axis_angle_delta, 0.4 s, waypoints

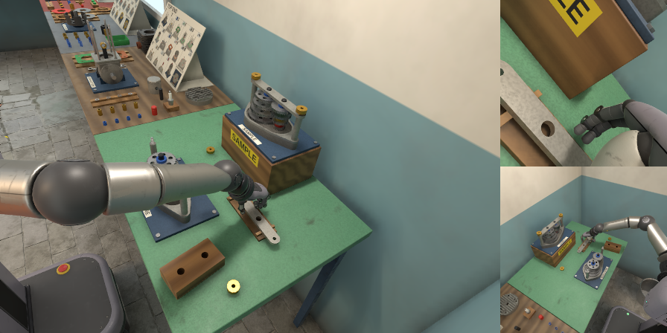R 627 -297 34, 0 0 -100, 100 1 0, 42, tips 13 13 104, 20 67 106, 5 67 105, -8 34 56. Base. Camera 301 -685 636, 46 59 -67, 84 -54 10

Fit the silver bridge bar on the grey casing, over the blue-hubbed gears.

position: 0.0 0.0 -0.8; rotation: 0.29 -0.95 -0.11 0.1; gripper: 4.2; thumb: 0.0 0.0 0.0; index: 0.0 0.0 0.0; middle: 0.0 0.0 0.0; ring: -0.1 0.0 0.0
base: 0.0 0.0 0.0
